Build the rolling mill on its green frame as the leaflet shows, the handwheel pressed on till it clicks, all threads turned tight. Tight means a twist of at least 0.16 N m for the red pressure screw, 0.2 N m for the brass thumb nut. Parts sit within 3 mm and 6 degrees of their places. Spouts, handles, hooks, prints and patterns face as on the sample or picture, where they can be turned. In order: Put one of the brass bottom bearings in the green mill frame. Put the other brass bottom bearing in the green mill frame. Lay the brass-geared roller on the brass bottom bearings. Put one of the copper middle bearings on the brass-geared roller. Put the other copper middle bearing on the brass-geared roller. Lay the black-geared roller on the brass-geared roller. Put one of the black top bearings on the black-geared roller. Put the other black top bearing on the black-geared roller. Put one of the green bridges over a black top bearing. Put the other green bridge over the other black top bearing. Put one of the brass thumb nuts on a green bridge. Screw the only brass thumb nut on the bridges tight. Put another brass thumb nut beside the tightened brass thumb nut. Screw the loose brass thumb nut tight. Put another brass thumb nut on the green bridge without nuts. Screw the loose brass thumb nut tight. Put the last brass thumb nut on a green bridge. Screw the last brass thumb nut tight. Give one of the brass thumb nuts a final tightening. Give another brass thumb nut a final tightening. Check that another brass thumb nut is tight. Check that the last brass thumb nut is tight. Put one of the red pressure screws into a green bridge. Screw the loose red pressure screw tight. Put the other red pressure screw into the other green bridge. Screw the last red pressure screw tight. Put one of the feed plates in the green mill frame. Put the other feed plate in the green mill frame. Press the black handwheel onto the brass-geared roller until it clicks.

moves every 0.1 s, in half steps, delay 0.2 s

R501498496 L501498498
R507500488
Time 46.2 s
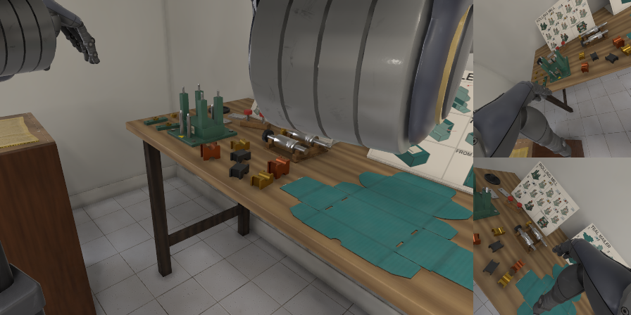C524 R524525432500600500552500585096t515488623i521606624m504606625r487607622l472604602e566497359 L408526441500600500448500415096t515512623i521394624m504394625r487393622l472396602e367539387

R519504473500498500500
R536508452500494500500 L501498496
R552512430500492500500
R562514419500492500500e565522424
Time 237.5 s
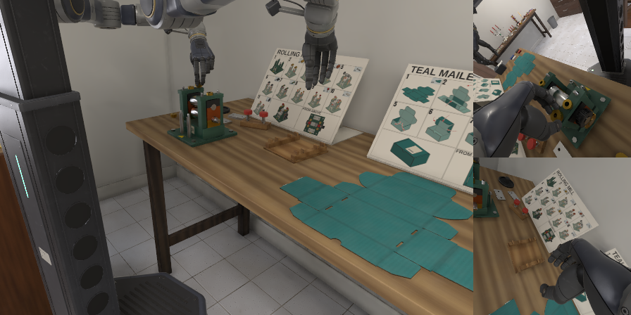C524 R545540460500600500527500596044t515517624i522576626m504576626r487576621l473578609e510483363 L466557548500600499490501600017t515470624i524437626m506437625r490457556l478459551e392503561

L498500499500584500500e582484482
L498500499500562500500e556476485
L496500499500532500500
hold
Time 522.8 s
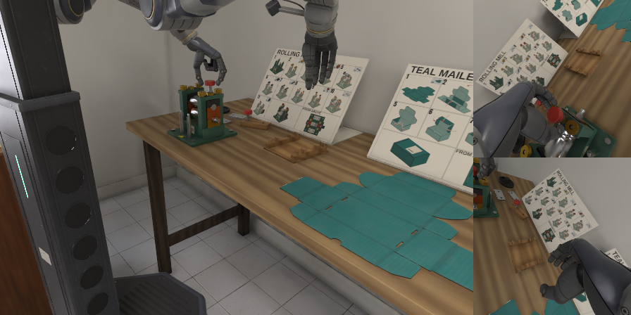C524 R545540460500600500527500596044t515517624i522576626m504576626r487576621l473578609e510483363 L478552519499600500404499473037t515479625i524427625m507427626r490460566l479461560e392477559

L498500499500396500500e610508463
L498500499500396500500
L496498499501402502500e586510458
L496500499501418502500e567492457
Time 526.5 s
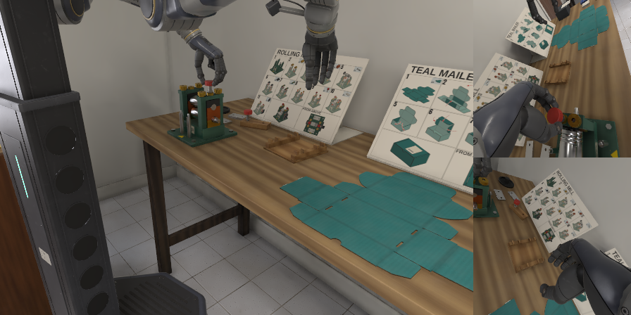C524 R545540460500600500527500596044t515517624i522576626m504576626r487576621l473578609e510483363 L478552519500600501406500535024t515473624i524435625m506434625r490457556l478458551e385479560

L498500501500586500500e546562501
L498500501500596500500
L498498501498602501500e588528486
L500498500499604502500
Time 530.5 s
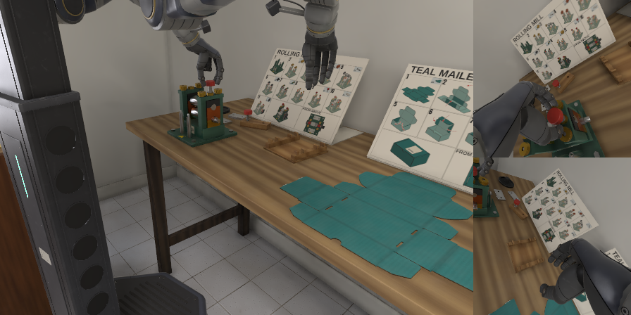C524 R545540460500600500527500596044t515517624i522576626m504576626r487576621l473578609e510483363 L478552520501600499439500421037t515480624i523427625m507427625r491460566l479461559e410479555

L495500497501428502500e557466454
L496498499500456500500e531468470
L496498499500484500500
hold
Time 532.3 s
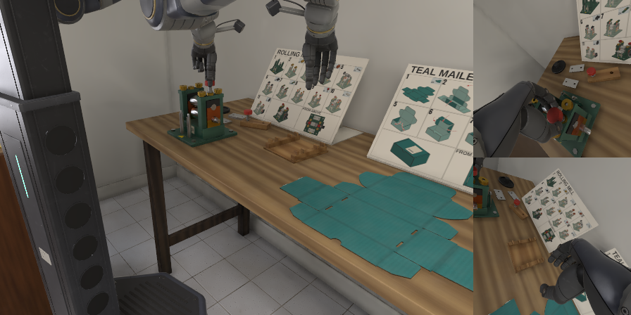C524 R545540460500600500527500596044t515517624i522576626m504576626r487576621l473578609e510483363 L478552519500600500507500400025t515473624i524434625m507433625r491460563l479461557e428477544

L498498501500558500500i499506499r500500497l500500498e462480520
L496498501500586500500t500488497m499504498r500499497l500500498
L496500501499600498500m499505498l500499498e411478539
L496500501499602498500t500486496i499507498m500505498r500499498l500499498
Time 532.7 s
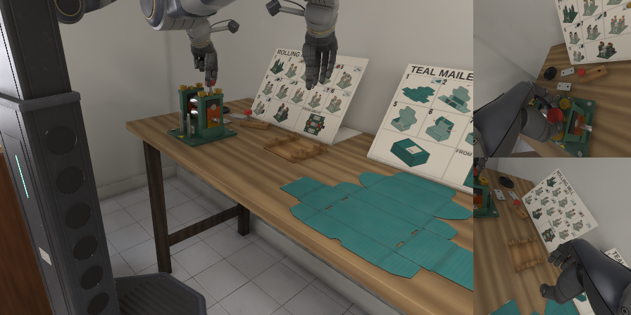C524 R545540460500600500527500596044t515517624i522576626m504576626r487576621l473578609e510483363 L478552519500600500473500404025t515474624i523434625m507433625r490460559l479461554e419473549

L496500501500604500500t500485496r500499498e395488531
L496500501500604500500l500499499
L496500501500590500500r500499499e419492514
L498500501499574498500e441508511
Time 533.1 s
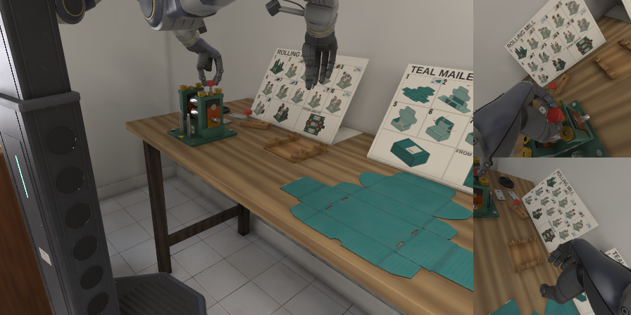C524 R545540460500600500527500596044t515517624i522576626m504576626r487576621l473578609e510483363 L478552519499600500418499443024t516473624i523435625m506434625r490459557l479460552e403471555

L498500501498564499500e453522512
L498498501498560499500t499486496r499499499l500499499
L499498502500560500500
L499500502500558500500e487544512
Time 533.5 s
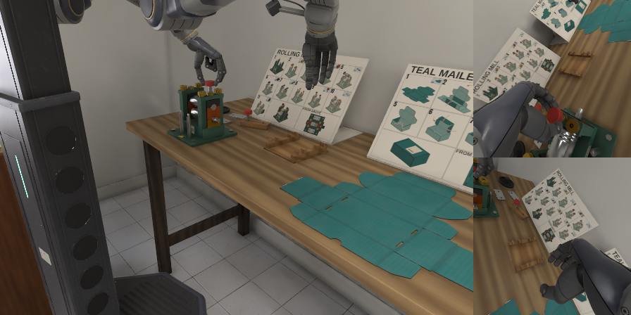C524 R545540460500600500527500596044t515517624i522576626m504576626r487576621l473578609e510483363 L478552519499600500400499504024t516473624i523434625m506433625r490458556l478459551e387473558

L499498502499558498500
L498498501499566498500
L500498500500576500500e522584510
L500498500500584500500
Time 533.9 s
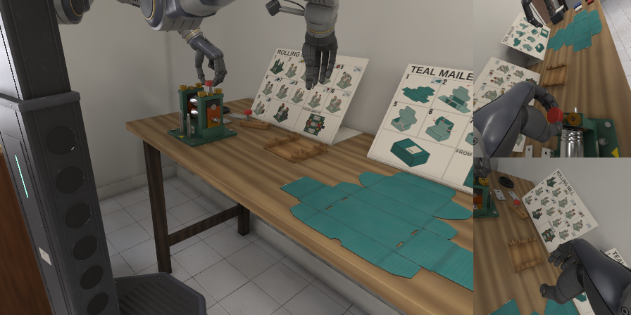C524 R545540460500600500527500596044t515517624i522576626m504576626r487576621l473578609e510483363 L478552519500600500412500547024t515473624i524434625m506433625r490457555l478458550e385487561

L500500500500594500500e563552496
L500498500500602500500
L500498500500606500500e601514481
L499498498500606500500
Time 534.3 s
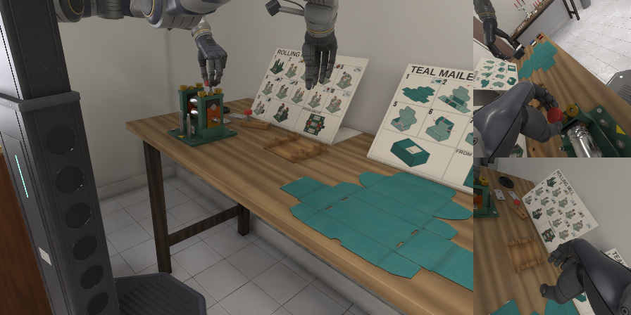C524 R545540460500600500527500596044t515517624i522576626m504576626r487576621l473578609e510482363 L478552520500600500459500591024t516473624i524434625m506433625r490457555l478458550e398498560

L499498498502604501500e602496464
L499498498502598501500
L499498498501582502500e578484462
L499498498501560502500t498487496i499508498m500506498
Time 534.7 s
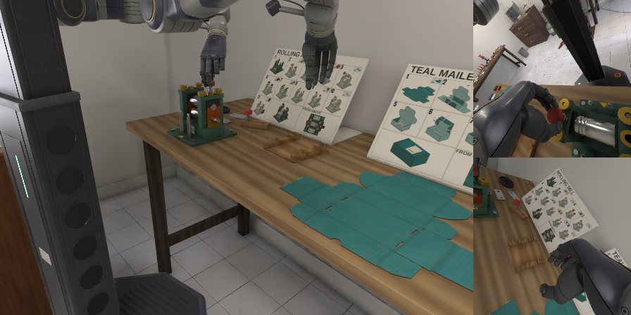C524 R545540460500600500527500596044t515517624i522576626m504576626r487576621l473578609e510482363 L478552520501600500535500594024t516473624i524434625m506433625r490457555l478458550e418498553

L497496497502530499500
L497496497502510499500
hold
hold
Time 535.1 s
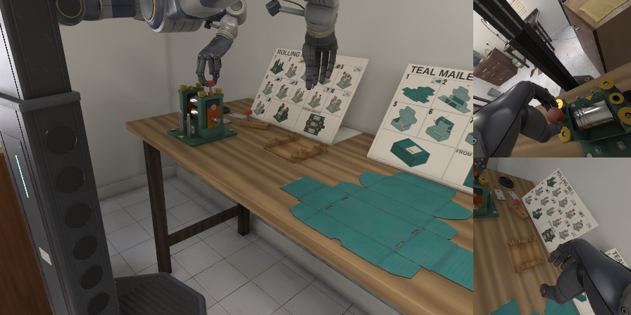C524 R545540460500600500527500596044t515517624i522576626m504576626r487576621l473578609e510483363 L478552520501600500565500576024t515473624i524434625m506433625r490457555l478458550e424497550

hold
Le501518498
Le505528496
Lt499490498i499506499m500504499e503530495
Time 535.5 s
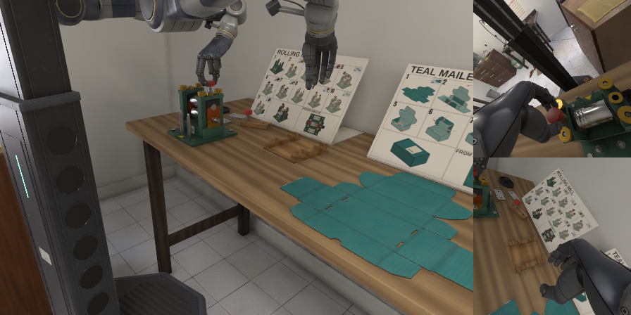C524 R545540460500600500527500596044t515517624i522576626m504576626r487576621l473578609e510483363 L478552520500600500566500575024t515473624i524434625m507433625r490457555l478458550e424498550

L499498498500496500500t500497500i500502500m500502500
L499500498500490500500t500501500i500499500m500499500e497496503
L497500497502478501500t500502500i500498500m500498500
L498500499502464501500t500503500i499497500m500497500
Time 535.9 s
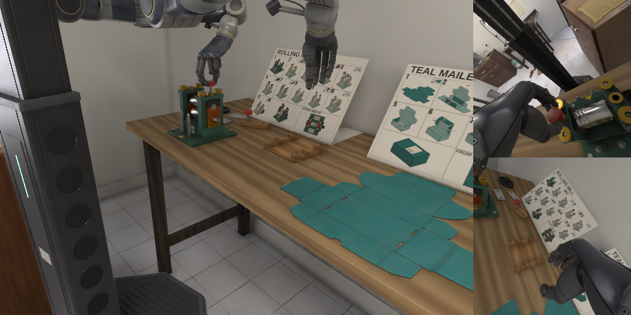C524 R545540460500600500527500596044t515517624i522576626m504576626r487576621l473578609e510483363 L478552520500600499564501577025t515474624i524433626m507433625r490457555l478458550e424501550

L498500501500438500500t500504500i500496500m500496500e451512525
L494500502500414500500
L494498500500402500500i500497500r500500503l501502503
L496498499500400500500r500501504l500501503
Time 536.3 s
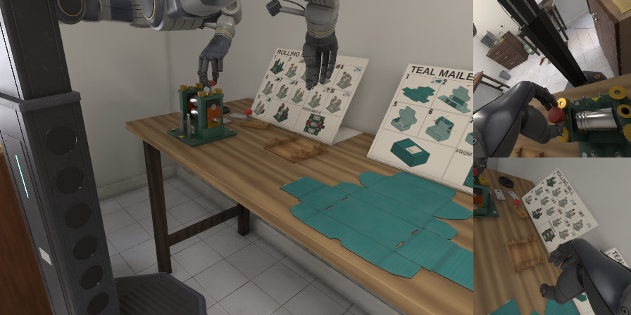C524 R545540460500600500527500596044t515517624i522576626m504576626r487576621l473578609e510483363 L478552519500600500532500595033t515478624i524429626m507429625r490457555l478458550e413503555

L498498499500402500500m500499500r500502507l501502506
L498498499499402498500r500501504l500501503e413498515
L498500499499402498500
L496500499500406500500r500500502l500500502
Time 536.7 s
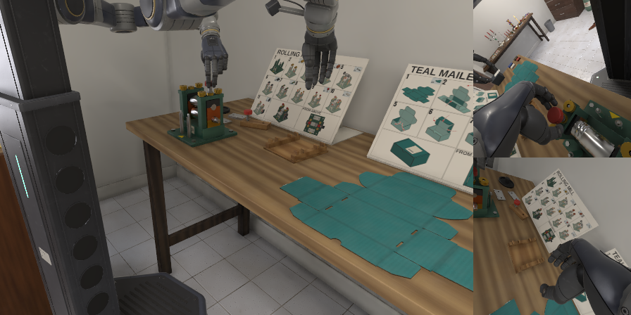C524 R545540460500600500527500596044t515517624i522576626m504576626r487576621l473578609e510483363 L478552520500600500459499591036t515479624i524427626m507427625r490459561l478460555e393506560

L498498499500416500500e454458505
L498498499499424498500r500500502
L499500498499430498500r500500502l501500502e492436500
L498500499498432501500
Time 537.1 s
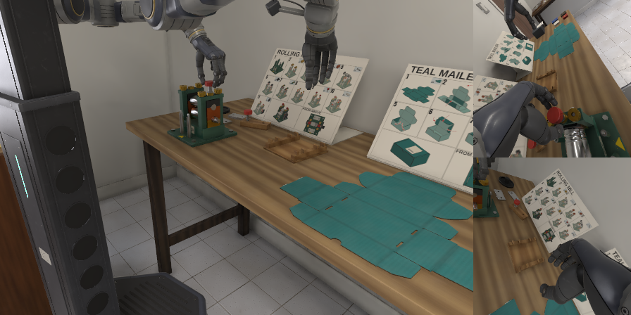C524 R545540460500600500527500596044t515517624i522576626m504576626r487576621l473578609e510482363 L478552520500600501411499546037t515479624i524427626m507427625r490459564l478460558e383498561

L498498499498432501500
L498498499500428500500r500501501
L498500499500420500500
L500498500500412500500e577500494
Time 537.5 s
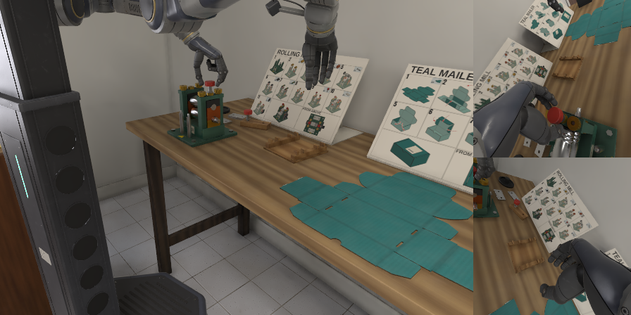C524 R545540460500600500527500596044t515517624i522576626m504576626r487576621l473578609e510483363 L478552519499600500400499496037t515479624i524427626m507427625r490459565l479460559e387490561

L500498500500406500500
L500498500502402499500e608504476
L500500500502414499500
L498498499500432500500
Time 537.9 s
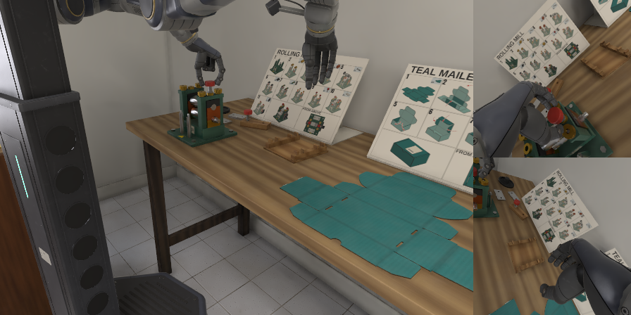C524 R545540460500600500527500596044t515517624i522576626m504576626r487576621l473578609e510483363 L478552519500600499424499435037t515479624i524427626m507427625r490460566l479460559e406490558

L496500499500460500500
hold
L496500499501498502500
L496500499
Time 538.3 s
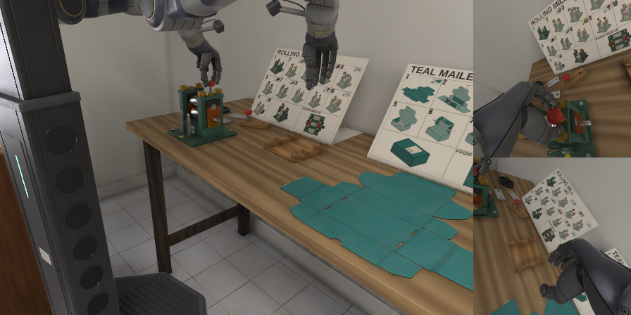C524 R545540460500600500527500596044t515517624i522576626m504576626r487576621l473578609e510483363 L478552519501600500456500410037t515479624i524427626m507427625r490460566l479460559e415493554

Lt500497500i500505499m500503500
Lt500495500i500507499m500505500
Lt500495500i500506500
Lt500496500i500504500m500505500
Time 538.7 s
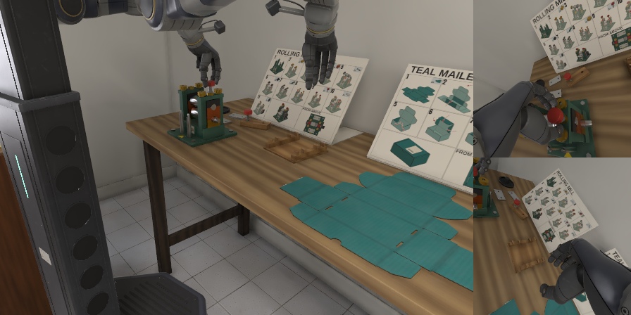C524 R545540460500600500527500596044t515517624i522576626m504576626r487576621l473578609e510483363 L478552519500600500457500410033t515477624i524430625m507429625r490460566l479460559e416493554

Lt500501500i500502500m500505500
Lt500499500i500501500m499500500
Lt500494498i499503499m500501499r500500499
Lt501487497i499506499m500504498r500500497l500500498
Lt501484496i499507498m500506498
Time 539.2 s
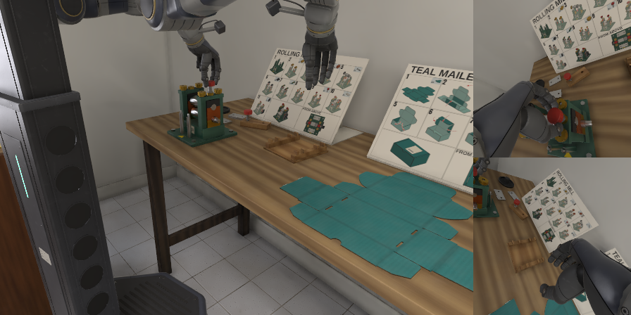C524 R545540460500600500527500596044t515517624i522576626m504576626r487576621l473578609e510483363 L478552519500600500457500410027t515475624i524434625m506433625r490460566l479460559e416493554

L498498501500504500500t501488497r500500497l501500497
L498498501500508500500r500500497
L496498499500520500500r500500497l501499498e481490508
L496498499500534500500t500488497r500500497l500500498
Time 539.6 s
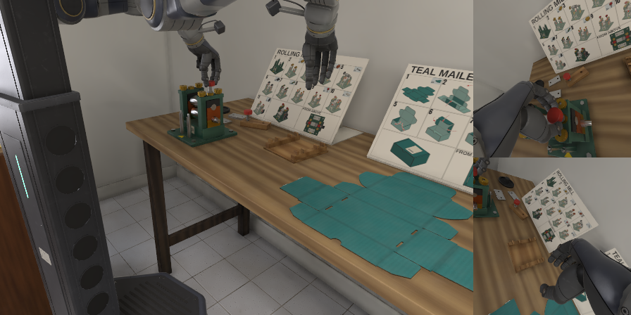C524 R545540460500600500527500596044t515517624i522576626m504576626r487576621l473578609e510483363 L478552519500600500455500411024t516474624i524435625m506434625r490460562l479460556e415493555

L496500499500560500500e436488523
L496500499498584501500r500499497l500500498
L496498499498596501500t500487497i499507498l500499498e396494522
L496500499498596499500t500486497m500506498r500499498l500499498e400490515
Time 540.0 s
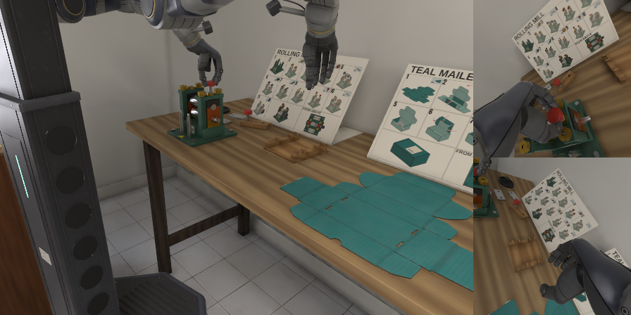C524 R545540460500600500527500596044t515517624i522576626m504576626r487576621l473578609e510482363 L478552519499600500421499438024t516473624i524434625m506434625r490460559l478460554e402490559

L496500499499588498500i499508498r500499498l500499498e428476503
L496500499499576498500
L498500499498570501500
L498498501498568501500r500498499l500499499
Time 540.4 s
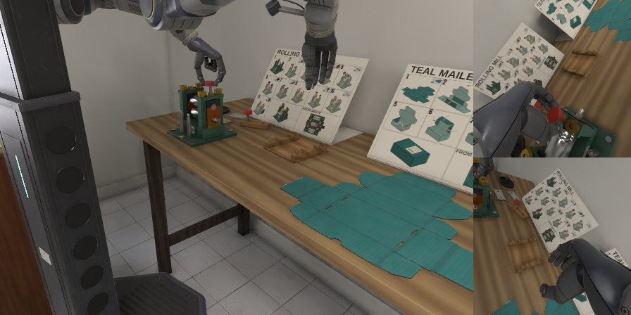C524 R545540460500600500527500596044t515517624i522576626m504576626r487576621l473578609e510483363 L478552519499600501400499499024t515473624i524434625m506433625r490459556l478459551e386487561

L498498501498568499500
L498498499499568498500e505578503
Re502496501 L498498499500578500500e525592499
L498500499500590500500
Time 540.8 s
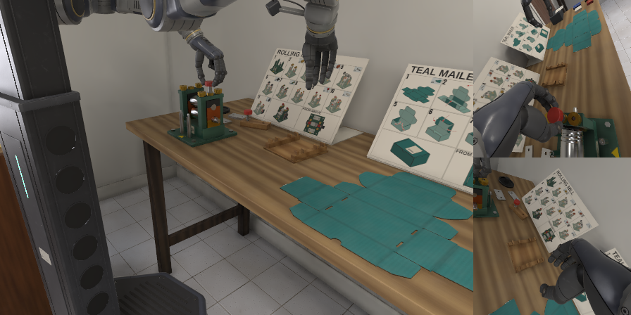C524 R545540460500600500527500596044t515517624i522576626m504576626r487576621l473578609e510483363 L478552519499600500412500548024t517473624i524434625m506434625r490457556l478458551e384496562

L498500499499584498500t496487496
L498500501501570498500
L501500502502544499500e536502496
Lt493487496i499504499
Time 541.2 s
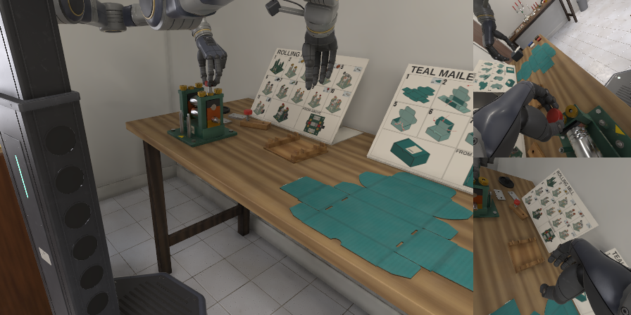C524 R545540460500600500527500596044t515517624i522576626m504576626r487576621l473578609e510483363 L477552519500600499455501589022t520472624i524437625m506434625r490457555l478458551e394507560

hold
Lt491487496
Lt492489497i500504499m500505498
Lt497496499i500502500m500502499
Lt501500500i500499500m500499500
Lt500502500i500498500m500498500
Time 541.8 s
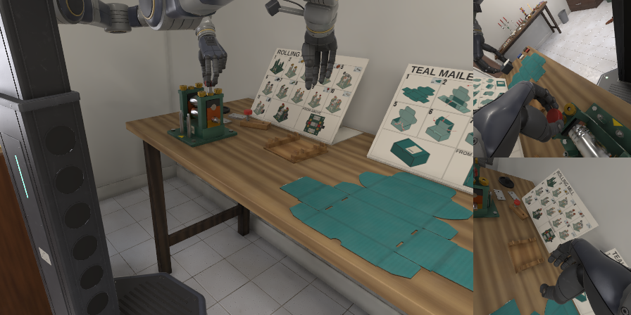C524 R545540460500600500527500596044t515517624i522576626m504576626r487576621l473578609e510482363 L477552519500600499461501592023t519473624i524436625m506434625r490457555l478458551e396507560

Lt500503500i500497500m500497500
Lt499503500i500496500m500496500
Lt497504500i499493500m500496500r500501504l501502503
Lt496503500i500495500l500501503
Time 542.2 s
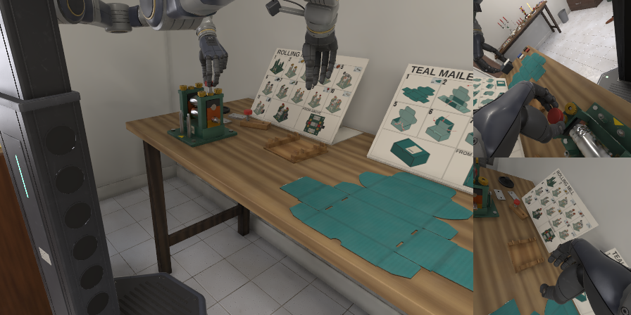C524 R545540460500600500527500596044t515517624i522576626m504576626r487576621l473578609e510482363 L478552519500600500461500592030t520476624i524433625m506430625r490457555l478458551e396507560

Li500497500r500502506l501502505
Lt498501500r500501504l500501503
Lr499500504
Lt499500500r499500503l500500502
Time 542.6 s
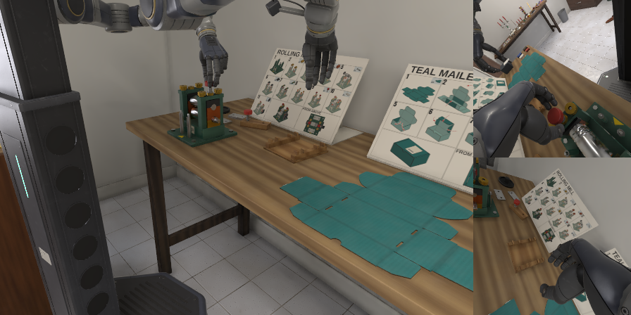C524 R545540460500600500527500596044t515517624i522576626m504576626r487576621l473578609e510483363 L478552519500600500461500592036t516479624i524428625m506428625r490459562l478460556e396507560

Lt499500500r500500502
Lr500500502
Ll501500502
Lt500497500i500502500m500502500r500501501l501501502
Lt500495500i500505500m500504500
Lt500495500m500504500
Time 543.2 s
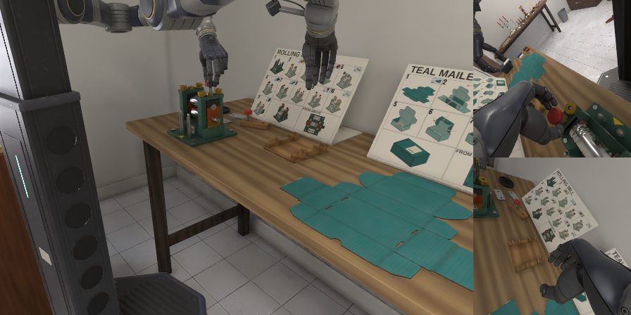C524 R545540460500600500527500596044t515517624i522576626m504576626r487576621l473578609e510483363 L478552519500600500461500592036t515479624i524428625m506428625r490459566l479460558e396507560

Lt500495500i500505500m500504500
Lt500501500i500505500m500504500
Li500505500m500504500
Lt500495499i500501500m500501500
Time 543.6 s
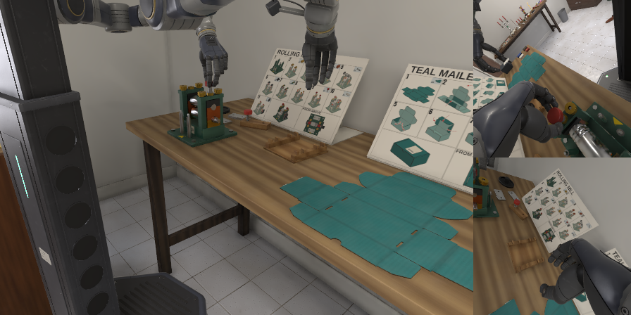C524 R545540460500600500527500596044t515517624i522576626m504576626r487576621l473578609e510483363 L478552519500600500461500592027t515475625i524434625m506433625r490460566l479461559e396507560

Lt501481495i499507497m500506497r500500498l500499498
Lt503469490i498513496m499512495r500500497
Lt503466487i497516494m499515493r500500497l501500497
Li497517494r500500497l501499498
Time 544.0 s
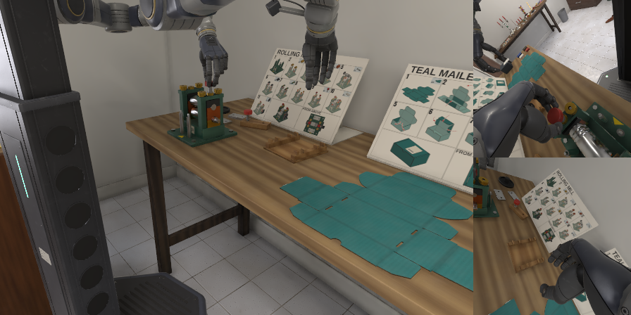C524 R545540460500600500527500596044t515517624i522576626m504576626r487576621l473578609e510483363 L478552519500600500461500592023t515473624i524435625m506434625r490460564l479460558e396507560

Lm500516493r500500497l501499498
L500500500499502498500r500500497l500500498
L500500500499514498500r500500497l500500498
L500500500500528500500
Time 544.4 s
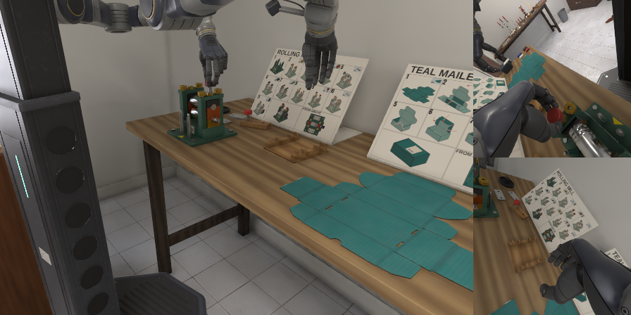C524 R545540460500600500527500596044t515517624i522576626m504576626r487576621l473578609e510482363 L478552520500600500462500592022t515472624i524435625m506434625r490460561l479460555e396507560

L500500500500534500500r500499497l500499498
L498500499500536500500e536492494
L496500499500538500500
L496500499500538500500t497468487m500514494r500499499l500499498
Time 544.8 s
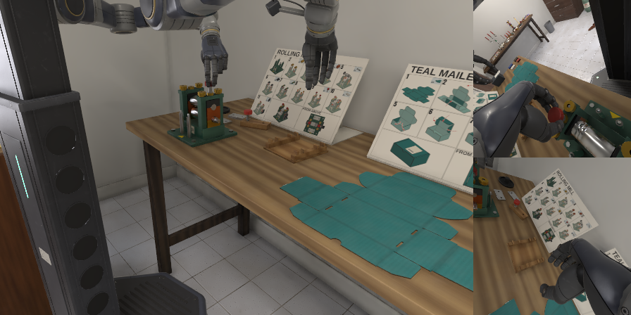C524 R545540460500600500527500596044t515517624i522576626m504576626r487576621l473578609e510483363 L478552520500600500484500599022t520472624i524435625m506435624r490459557l478459552e402507558

L496500499500538500500
L496500499500538500500
L496500499500538500500t495468487r499499499e534492488
L496500501500538500500
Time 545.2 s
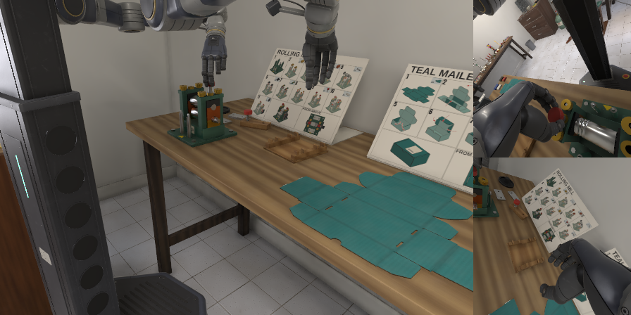C524 R545540460500600500527500596044t515517624i522576626m504576626r487576621l473578609e510483363 L478552519500600499512501599022t521472624i523435625m505436624r490458557l478458551e410506556

L498500501502536499500t493468487r500499499
L500500500502536499500
L500500500500538500500t491469487r500499500e535490483
L502500499500538500500
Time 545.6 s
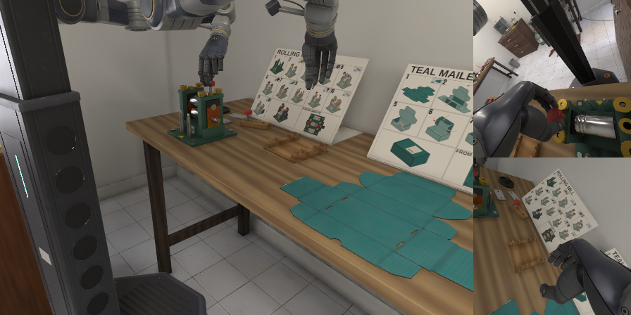C524 R545540460500600500527500596044t515517624i522576626m504576626r487576621l473578609e510483363 L477552520500600500539500592020t521471624i524437625m505435625r490458556l478458550e417505553

L503500497502538499500e537476483
L503500497501536498500t489471487i498514495m500516493e533468486
L505500494499524498500
L507498494499510498500t488472488i499511496m500517492
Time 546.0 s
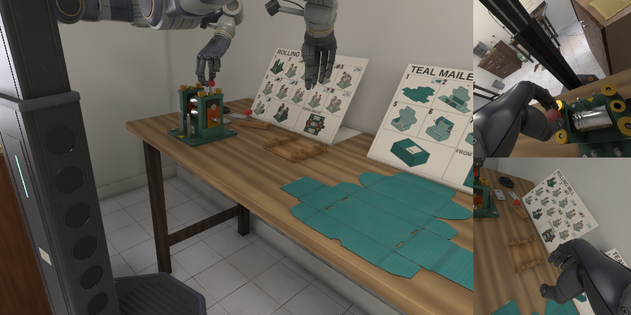C524 R545540460500600500527500596044t515517624i522576626m504576626r487576621l473578609e510483363 L477552520500600500562500578017t522469623i523439624m505434625r490457556l478458550e423500550

hold
Lt487474488m501518492
Lt488478490i498508497m501517493
Lt494491497i499503499m500507498
Lt500501500i500499500m499500500
